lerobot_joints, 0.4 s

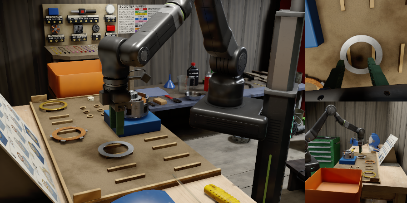R joints -79 50 67 0 63 28, 236 572 965, 0 -1 -100, -77 63 0, 42. Torso joints 500. Base. Camera -251 1359 1357, 41 -86 -32, -90 -43 2
{"j1.pos": -79.1, "j2.pos": 49.6, "j3.pos": 67.4, "j4.pos": 0.0, "j5.pos": 63.2, "j6.pos": 28.5, "grip.pos": 38, "t1.pos": 500.1, "forward.pos": 0.0, "left.pos": 0.0, "turn_left.pos": 0.0}

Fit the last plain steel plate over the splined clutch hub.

{"j1.pos": -79.7, "j2.pos": 51.3, "j3.pos": 65.7, "j4.pos": 0.1, "j5.pos": 62.7, "j6.pos": 28.9, "grip.pos": 38, "t1.pos": 500.2, "forward.pos": 0.0, "left.pos": 0.0, "turn_left.pos": 0.0}
